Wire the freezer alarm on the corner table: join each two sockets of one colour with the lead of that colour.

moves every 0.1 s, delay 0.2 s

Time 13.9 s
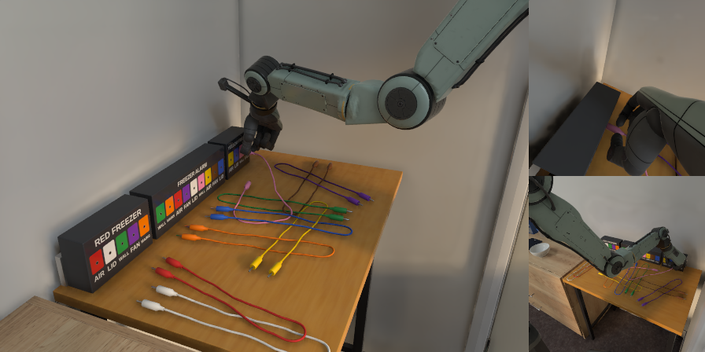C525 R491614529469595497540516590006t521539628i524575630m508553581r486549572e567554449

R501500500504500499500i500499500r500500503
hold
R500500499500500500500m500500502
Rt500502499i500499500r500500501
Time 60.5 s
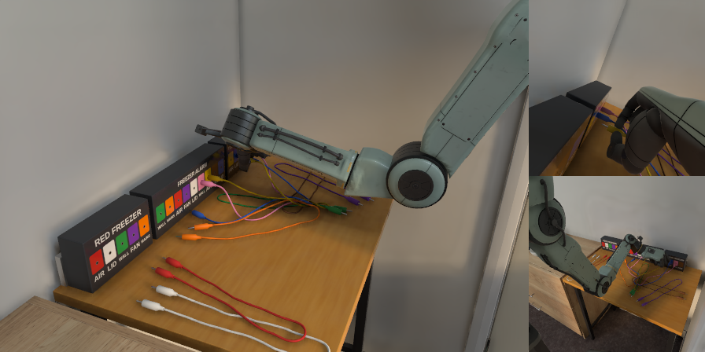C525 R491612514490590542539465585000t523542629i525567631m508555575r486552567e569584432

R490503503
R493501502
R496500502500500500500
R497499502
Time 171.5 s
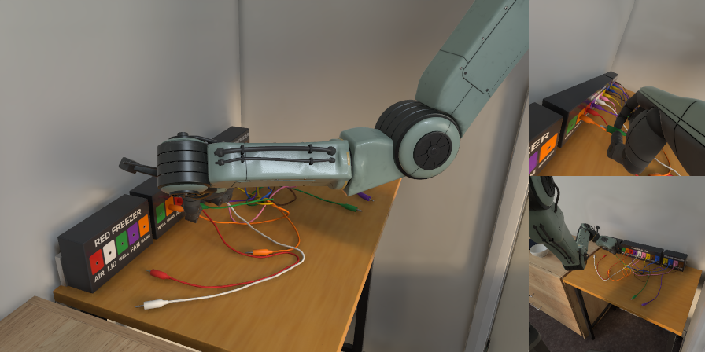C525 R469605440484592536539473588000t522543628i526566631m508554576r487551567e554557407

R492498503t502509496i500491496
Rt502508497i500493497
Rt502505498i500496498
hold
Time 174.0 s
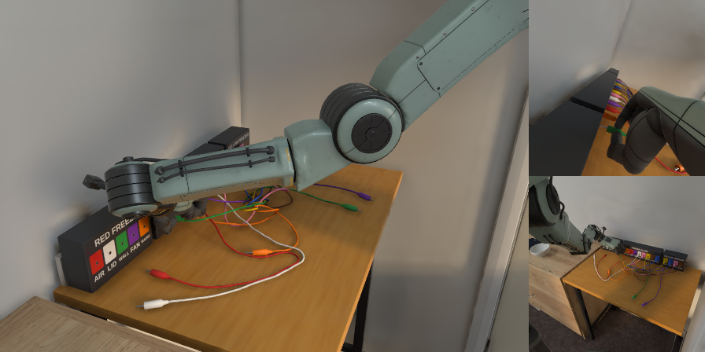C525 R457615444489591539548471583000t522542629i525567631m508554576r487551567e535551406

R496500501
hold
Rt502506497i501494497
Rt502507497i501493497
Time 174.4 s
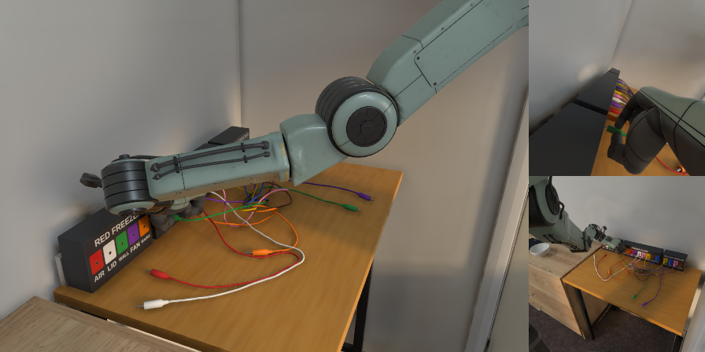C525 R456615444489592538548471583000t522542629i525567631m508554576r487551567e533549406

Rt502508496i502492496
Rt502509496i502491495
Rt503514493i503486492m500500501r500500501
Rt504521488i504479486
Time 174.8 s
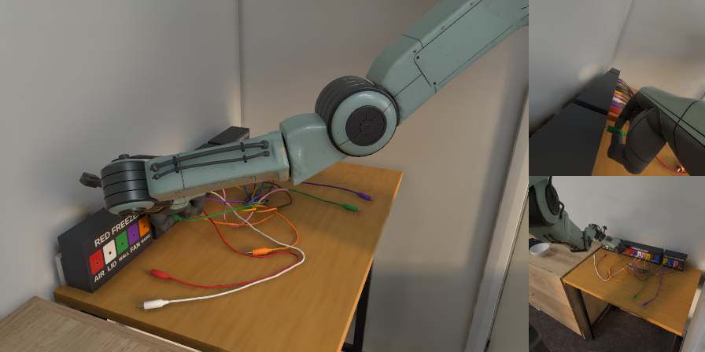C525 R456615444489592538548471583000t522543628i525567631m508554576r487551567e533549406

R498500501t504524485i505477484
R497499501
R495499502m500500499r500500499
R493499503
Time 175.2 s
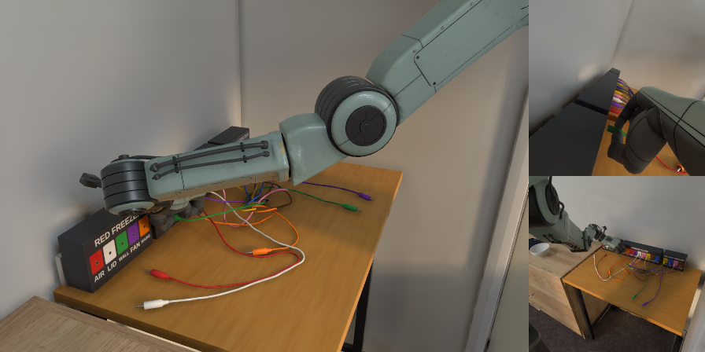C525 R456615444489592538548471583000t522543628i525566631m508554576r487551568e533549406

R492499503t505524486
R491499503
R489499504
R487499505
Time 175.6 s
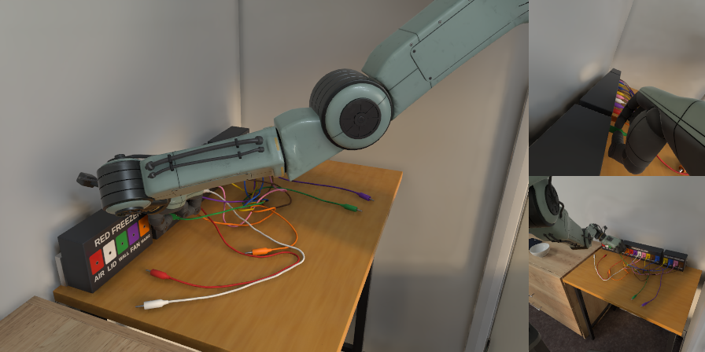C525 R454615445490592538548471583000t521544628i525566631m508554576r487551567e530546406

R487499505
hold
hold
R494499501t507520489i505479487
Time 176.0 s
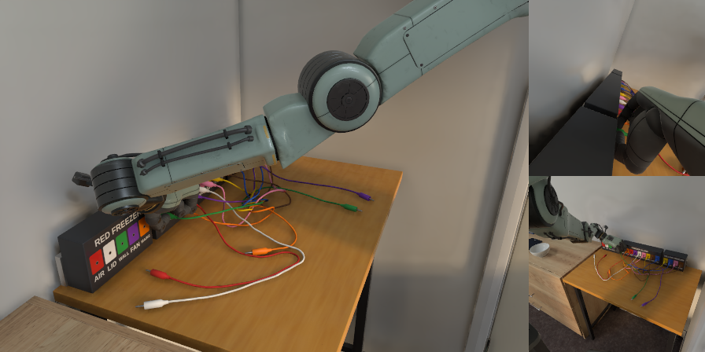C525 R452615446490592539549471582000t518545628i525567631m508554576r487551567e525540406

R497499500t503509496i502490495
R498499500t500499500i500499500
R499499500i500501500
R500499500t500499500
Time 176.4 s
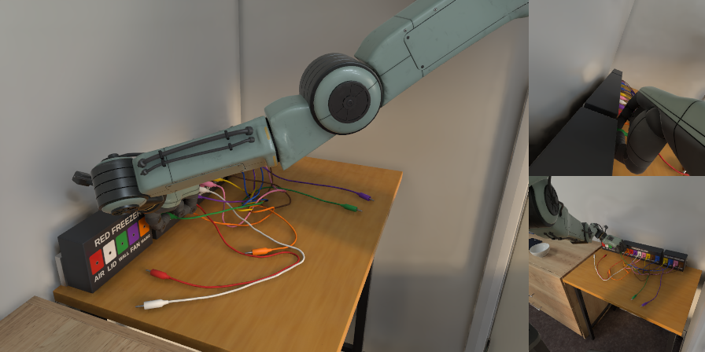C525 R452614446489592538549471582000t518545628i525567631m508554576r487551567e527542407

R501498499i500499499
R503493498t500499499i500500499
R506488498499499500500t500496499i500504499
R507485497498498501500t502493500i499508499m500499506r500498505
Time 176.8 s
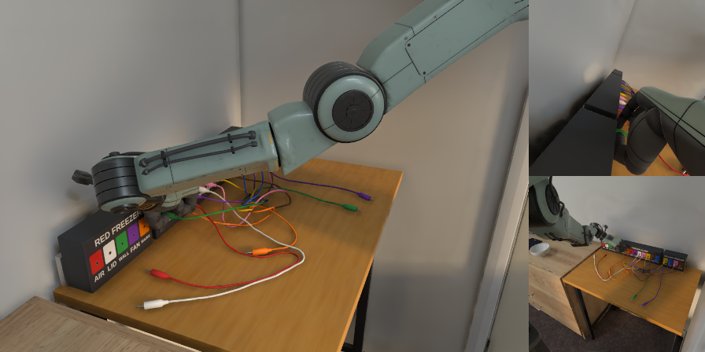C525 R452614446489592538548471583000t518543628i524569632m508554576r487551567e528544407

R507486491496497502500t503495501i499506500m500499507r500497508
R506487480494495502500t504498501m500500507r500497508
R506488471493493503500m500500507r500499507
R504490463492492504500m500500506
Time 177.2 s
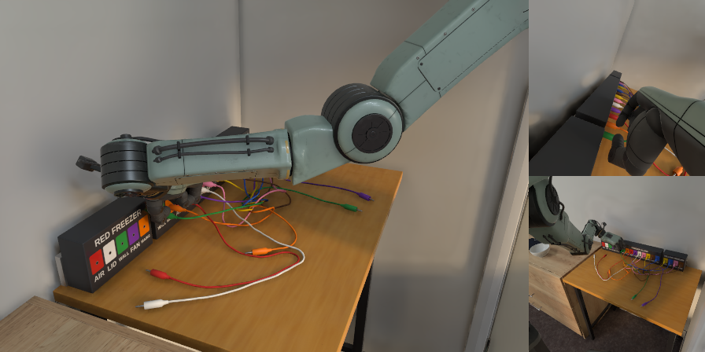C525 R455608443486593534546475585007t519538628i524575631m508553580r487549572e537553407

R502493458492492503500m500499505
R501494457491492503500m500500502r500500501
R501495460491493503500m500500502r500500501
R501495468493494502500
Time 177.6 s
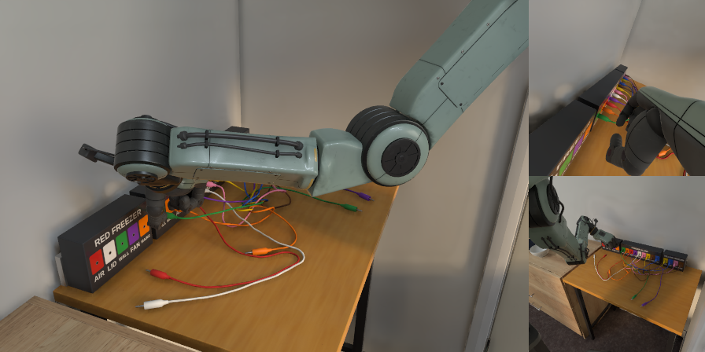C525 R456603427478595521536488592007t522538628i523576631m508553588r487548579e545560403

R500497478495496501500
R500499489
hold
hold
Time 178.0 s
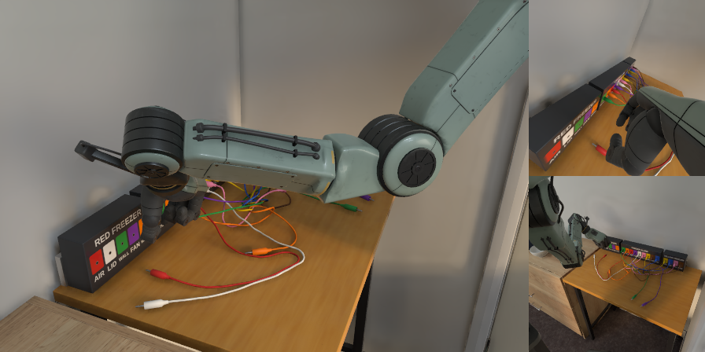C525 R456601411473596509528499596007t522538628i523576631m508552590r487548579e548562400

hold
hold
R500501501
R500506501e500507500
R500514500e500516500
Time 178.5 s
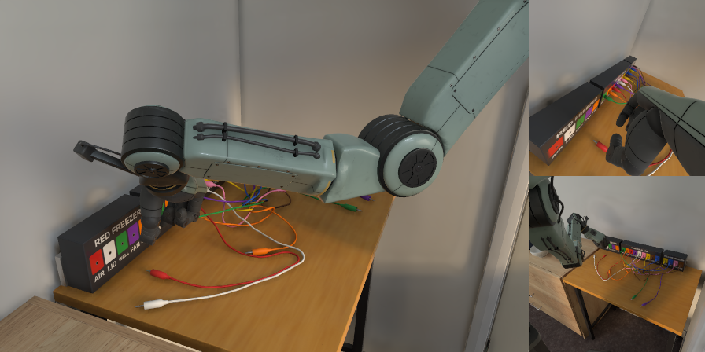C525 R456601411474596508528500596007t522538628i523576631m508552590r487548580e548562399

R500521500e500521500
R500524500e501522500
R500524500e501521500
R500520500e500520500
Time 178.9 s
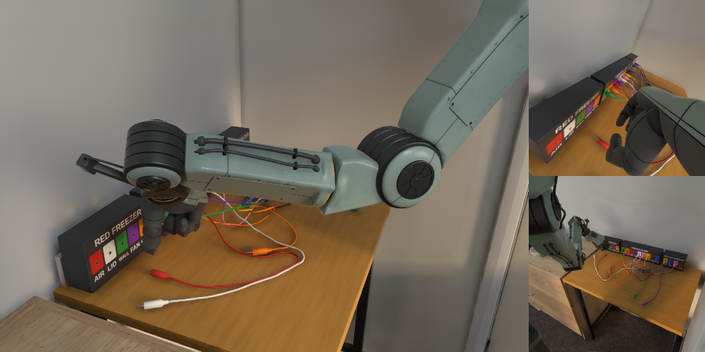C525 R456607411474596508528500596007t522538628i523576631m508552590r487548580e548567399

R500513500e499518500
hold
hold
hold
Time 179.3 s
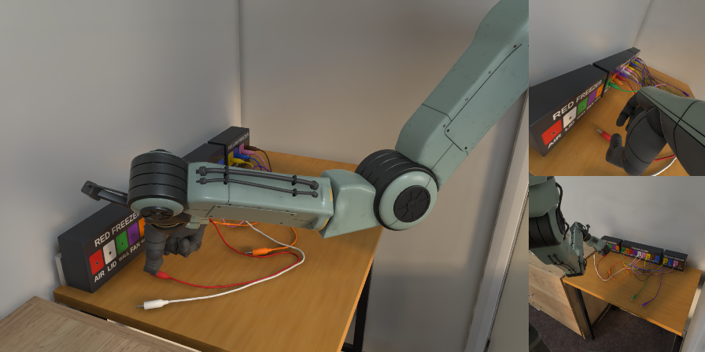C525 R456616411474596508528500596007t522538628i523576631m508552590r487548580e548576399

hold
hold
R498510501500499500500
R496519502
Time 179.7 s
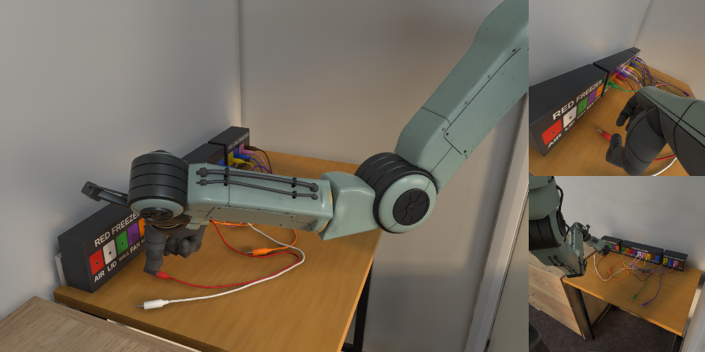C525 R456616411473596508528500596007t522538628i523576631m508552590r487548580e548577399

R497519501
R499514500
R500510500
R500507500i500498500
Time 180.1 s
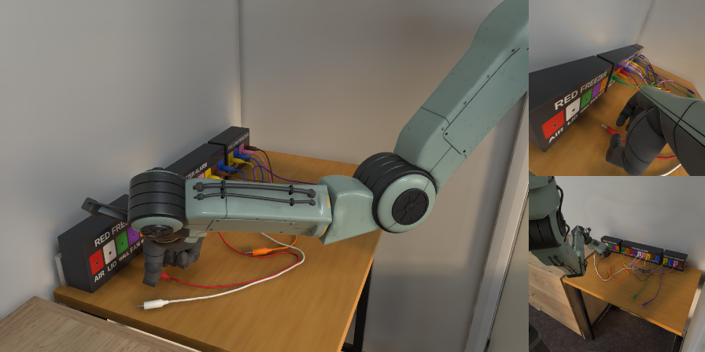C525 R455623411474596508527500596007t522538628i523576631m508552590r487548580e548577400

R500504500t501504501i501495500
R500503500i501495500
Ri501495500
Rt500502500i501495500
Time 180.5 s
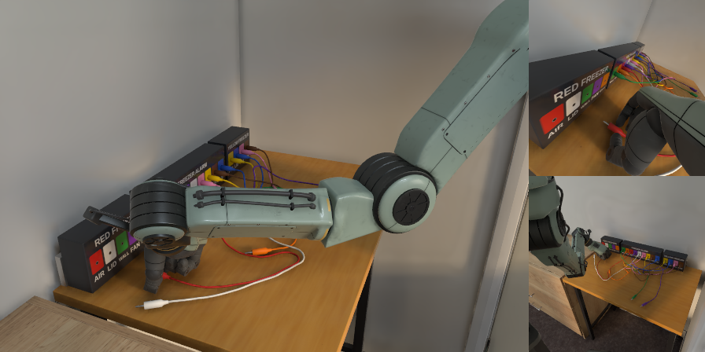C525 R455626411473596508527500596004t522540628i524572631m508552590r487548580e548577400

Rt499502500i500495500
R501502501t500500499i500498498m500500499
Rt500504498i500495497m500500497r500501497
Rt501508496i502492495m500499496r500500496
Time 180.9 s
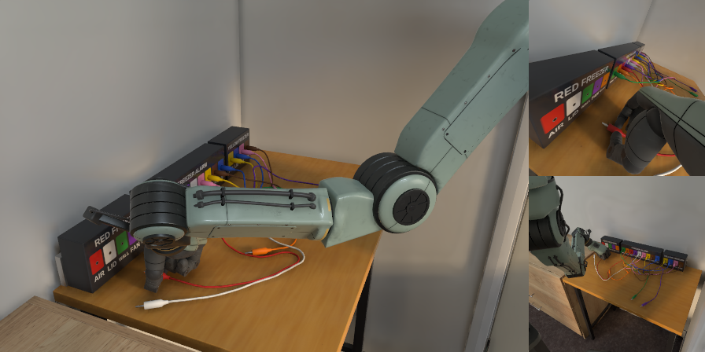C525 R455626411473596508527500596000t522541629i525568631m508552590r487548580e548577400

R500502500m500500496
Rt501510496i502491495m500500496r500500497
Ri501491496m500500496r500500497
Rm500500496r500500497
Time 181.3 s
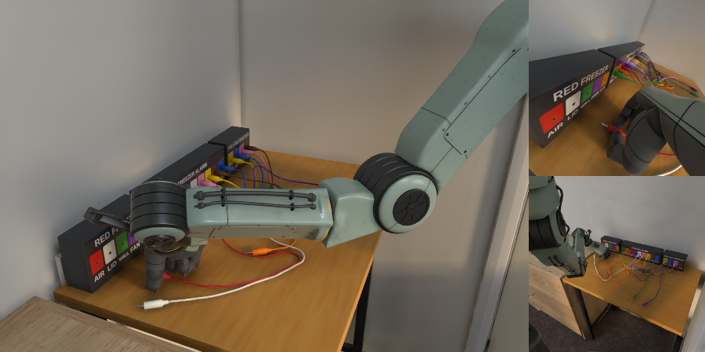C525 R455626411473596508527500596000t523542627i525567630m508552585r487548576e548577400

R500500501m500500496r500501497
R500497500m500500496r500501497
R500493500499500500500
R499488499496501501500t501506498i501494497m500501497r500501497
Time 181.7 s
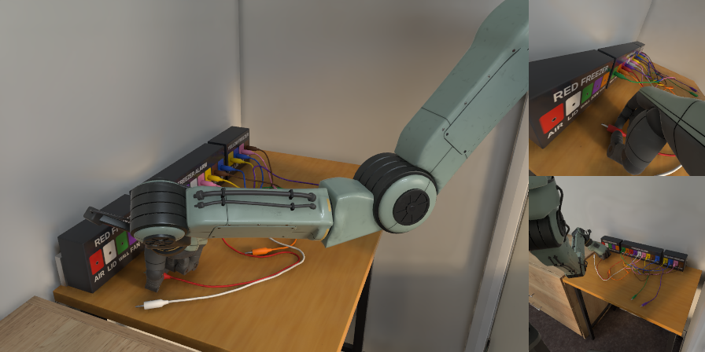C525 R455626411473596508527500596000t522543628i525567630m508552580r487549572e548577400

R498485499493502501500t501503499i501497498r500501497
R496481497490504502500m500501498
R495478495487505503500r500502499
R492481492486506504500m500501499
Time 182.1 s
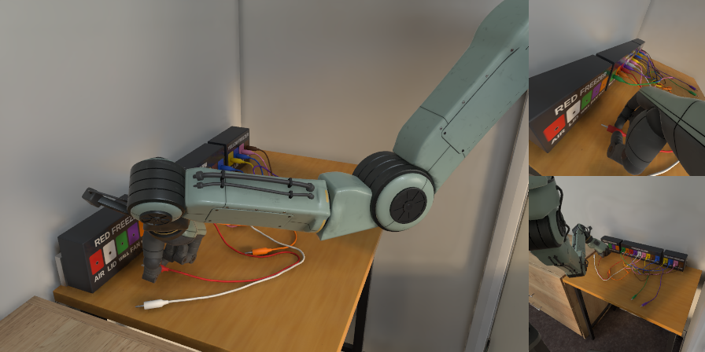C525 R454620411472596501530508595000t522542628i525567631m508553577r487550568e548577401

R488487488485506505500i500495498
R485494485485506505500i500496498
R485499483486506505500i501495498
R486500483488505506500t501504498
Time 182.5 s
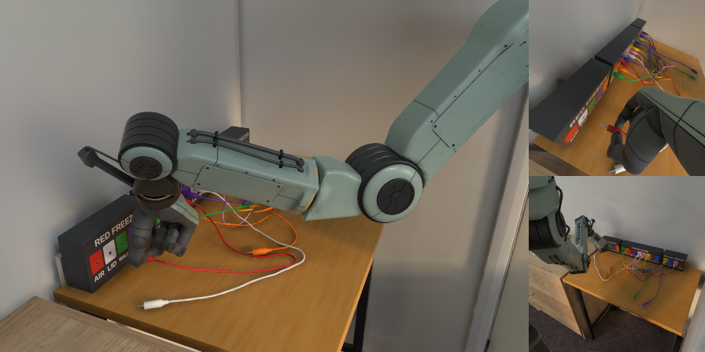C525 R450613405465592483537530588000t522542628i525567631m508554576r487552568e544574403

R488500487491503505500t501505498i501494497
R491501494495502503500t501506497i501494496
R494500500t502505498i501495497
R496500502t501504499i500496498
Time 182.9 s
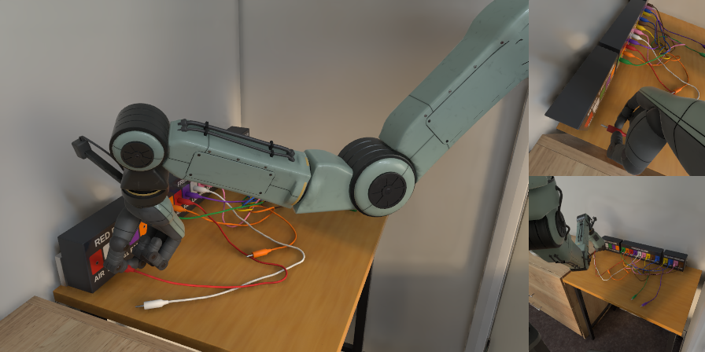C525 R443613398457586472540546579000t522542628i525567631m508554576r487552568e541572404

hold
hold
Ri501496498
hold
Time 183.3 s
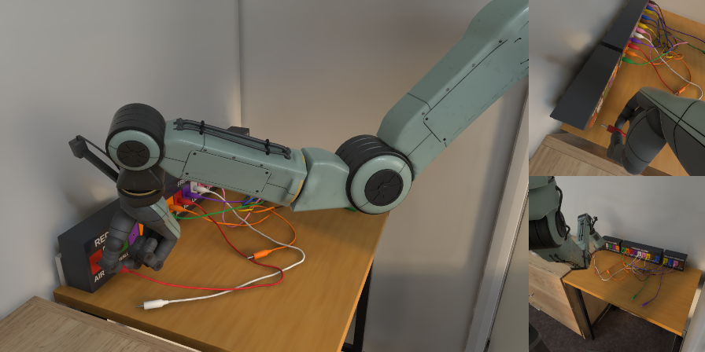C525 R442613399456585471540547579000t522542628i525567631m508554576r487552568e540571404

R495502503499500498500
R490504505499501497500
R491503505
R494501503
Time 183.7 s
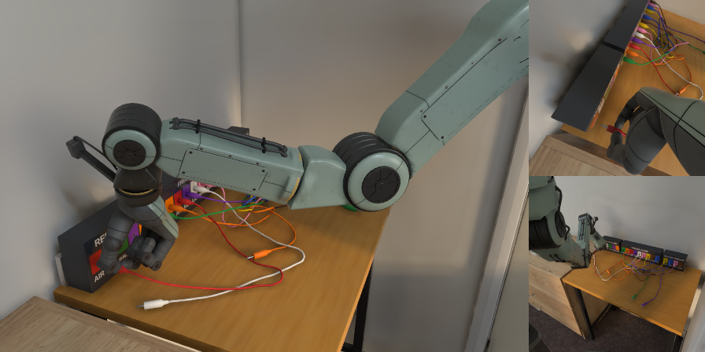C525 R440613399457586470541547578000t522542628i525567631m508554576r487552568e539570404

R496500502
R496500502
R496500502
R497499501
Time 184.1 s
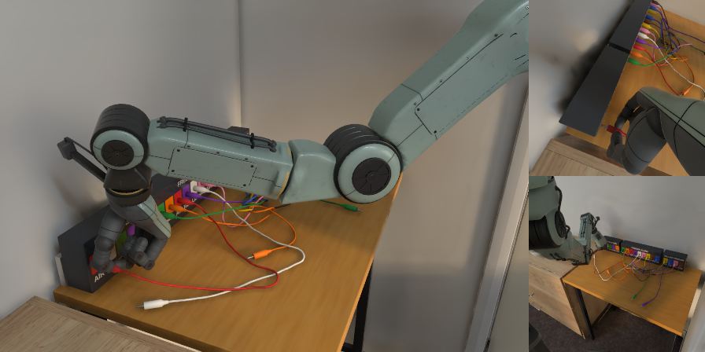C525 R438614401458586471542547578000t522542628i525567631m508554576r487552568e536567405

R498499501t502504498
Rt502505498i501495497
Rt502507497i501494496
Ri501493496
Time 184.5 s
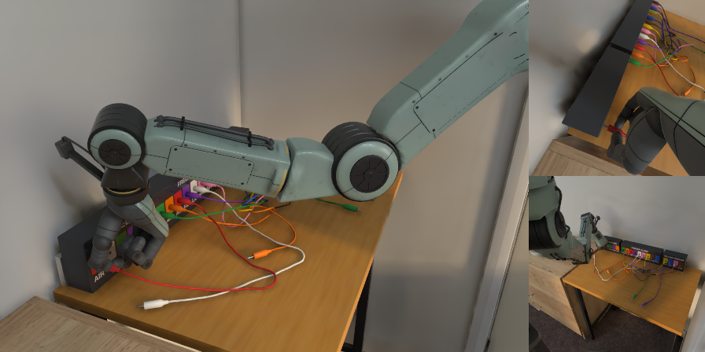C525 R437614401458586471542547578000t522542628i525567631m508554576r487552568e535566405

Rt503511495i502490494m500500501r500499500
Rt504518491i504483490m500499502r500499501
Rt504523487i505479486m500499501
R498500501i505479485
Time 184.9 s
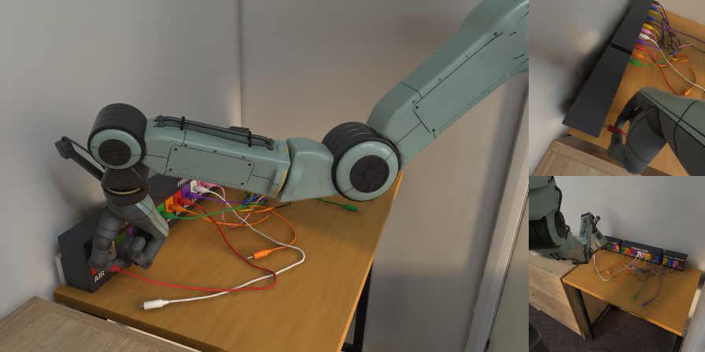C525 R437614401458586471542547578000t522543628i525567630m508554576r487552568e535566405

R496500502t504524487i505477485m500500499r500500499
R495499503
R493499503t505523486m500501499r500501499
R492499503
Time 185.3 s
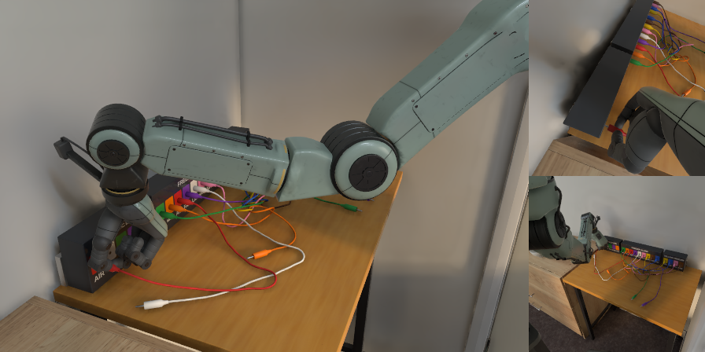C525 R436614401458586471542547578000t522544628i525567631m508553576r487551568e535566405

R490498504
R488498505
R487499506
R490499504
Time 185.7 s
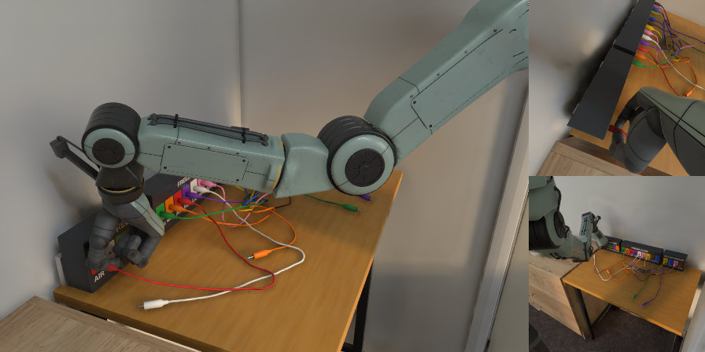C525 R435614402458586471542547578000t521545628i525567631m508554576r487552567e533564405

hold
hold
R494499502t503512494i503487493
R497499500t501500500i500499500
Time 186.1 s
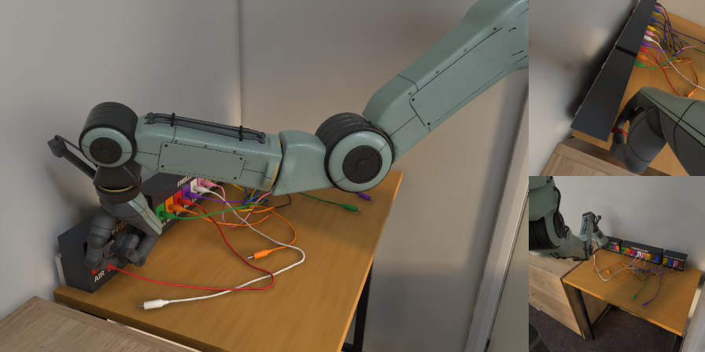C525 R434614402458586471542547578000t520545628i525567631m508554576r487552567e532563405

R498499500t500499500i499500500
R499499499i498501500
Rt500499500
R502498499t500500499i500499499
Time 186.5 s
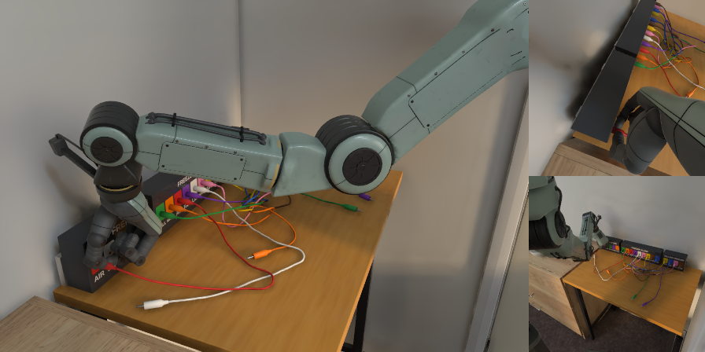C525 R434614403458586471542547578000t519543628i525568632m508554576r487552567e533564405

R504490498502498499500t500497500i499502499
R508483495504495498500t501493500i498507498m500499505r500498504
R514481493507492497500t502494501i499507498m500499507r500499506
R520487491511489496500t502497500i499504499m500500507r500499506
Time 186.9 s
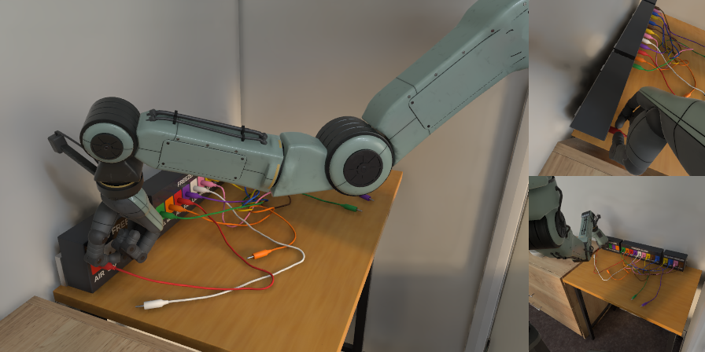C525 R435611402459587472540545580002t519542628i524572632m508554576r487552567e533564405

R523494489513487496500t502500500m499500507r500499507
R525501489513487496500t501500500i500499500m499499506
R525504489513487497500m500499505r500498505
R524506489513487498500
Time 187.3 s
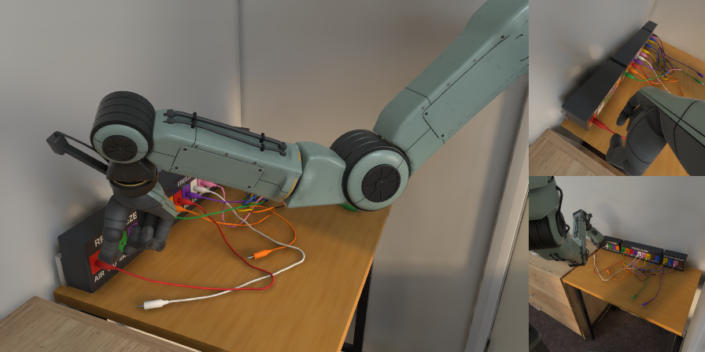C525 R444607398468593480527529592008t522537628i523577630m508553585r487550576e537568400

R523511489513487500500m500500502
R521516490513488500500
R515517493510490500500
R508514496507493501500
